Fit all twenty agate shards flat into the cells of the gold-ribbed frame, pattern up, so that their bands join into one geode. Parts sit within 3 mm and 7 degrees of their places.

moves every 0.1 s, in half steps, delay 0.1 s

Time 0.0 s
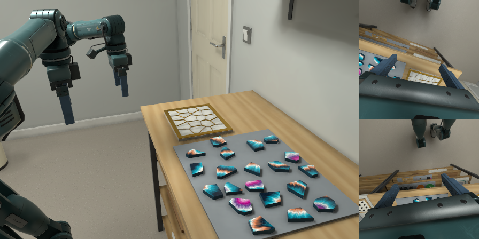C526 R424577420500600499464500593110e423534347 L443591496500600500464499593110e385549543

hold
B503500504
B513499513
B526499526
B538498539
B548498550
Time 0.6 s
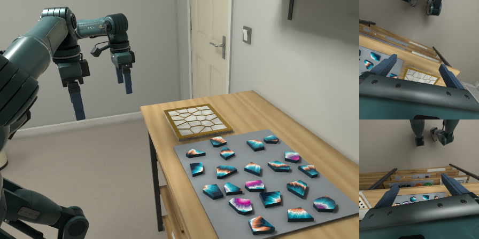C526 R431577427500600499459500591110e431534352 L446591503500600501459499591110e386549546

B557499559
B563499564
B567499568
B566499569
B563500566
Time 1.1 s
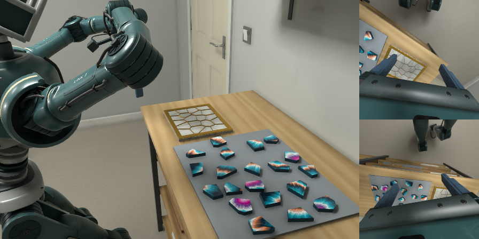C526 R463577465500600499438500578110e484534395 L459591543499600500438499578110e389549570

B559499561
B552499553
B542499544
B530499532
B517499519
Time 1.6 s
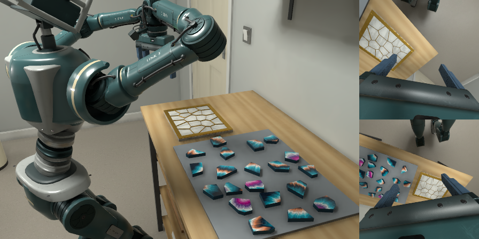C526 R479577497500600499425501566110e512534432 L461591573499600500425500566110e388549587

hold
hold
hold
hold
hold
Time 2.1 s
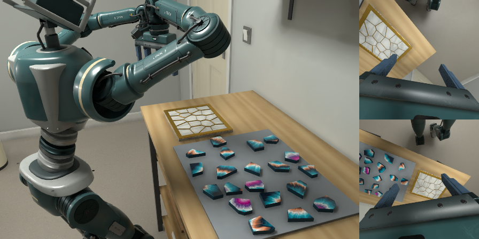C526 R479577498500600499424501565110e513534434 L460591574500600500424500565110e387549588

hold
hold
E494502
E474509
E443520
E417529
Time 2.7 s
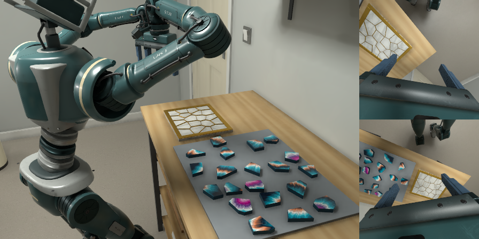C526 R480577499500600499424500565110e514534434 L460591575499600500424499565110e388549588

E406533
E420528
E449518
hold
hold
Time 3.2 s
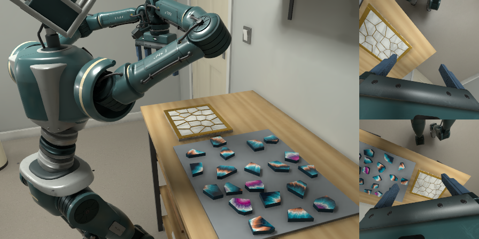C526 R480577499500600499424500565110e514534434 L460591575499600500424499565110e388549588

hold
hold
hold
hold
L480500502500498500500
L459500504500496500500
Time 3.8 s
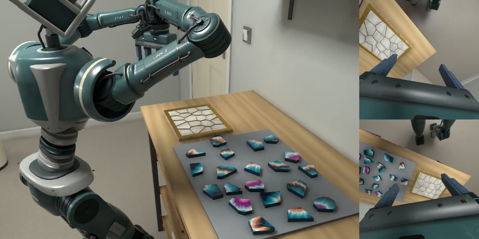C526 R480577499500600499424500565110e514534434 L459591575499600500424499565110e386549589

L433500509500492500500
L413500511500490500500
L393500513500488500500
L385500515500486500500
L380500516499486502500
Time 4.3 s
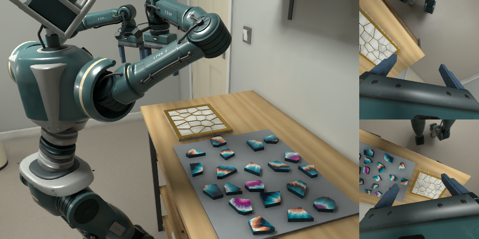C526 R480577499500600499424500565110e514534434 L435591578500600501418500557110e364551594

L383498514499486502500e384510498
L390498512499488502500
L402500512500488500500
L424500510499490502500
L443500508499494502500
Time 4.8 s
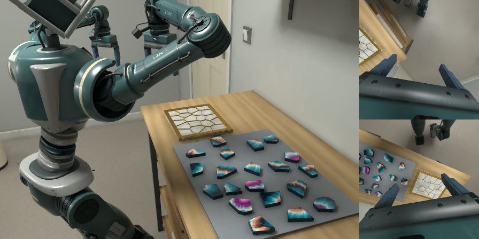C526 R479577499500600499424500565110e514534434 L409591581500600500412500547110e337555592

L465500504
L480500502500498500500
L493500502
hold
hold
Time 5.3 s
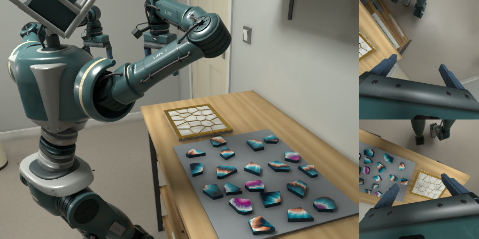C526 R480577499500600499424500565110e514534434 L404591582500600500411500546110e332557591

R501500502 L500500500
R503498509500506500500
R511494524502518499500e503500518
R519492541504530499500e506502529
R528492559505542497500e506504542
R534492573507552498500e506506554
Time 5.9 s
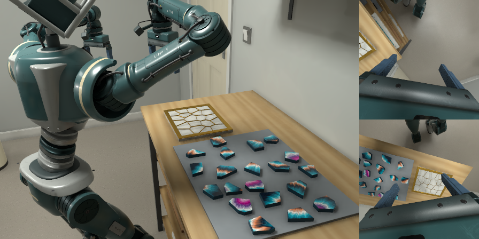C526 R483576507501600501438500579110e514534440 L404591582500600500411500546110e332557591

R539492585509562499500e508512563
R544496595508570500500e507516571
R549506601508578502500e505524579
R549516605507584504500e502532582
R548526604507588504500e499540585
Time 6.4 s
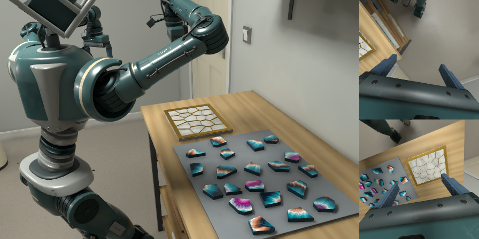C526 R495576531503600506499494600110e516540459 L404591582500600500411500546110e332557591

R545536599505590506500e498548583
R541546590504588507500e495552578
R536554580502584507500e491556570
R531560568498580506500e486556565
R525560554496572505500e486550554
